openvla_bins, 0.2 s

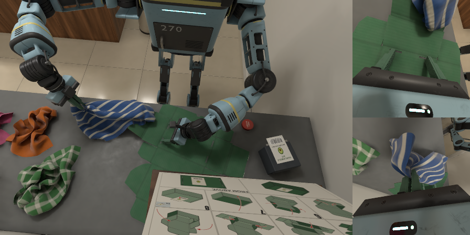R -389 -49 823, 32 54 78, 39 -83 41, 4. L -39 70 943, -65 10 75, 35 -84 42, 80. Base. Camera 896, 3 -44 -90

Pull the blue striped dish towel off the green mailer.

128 128 128 128 128 128 0 128 128 128 128 128 128 186 128 128 128
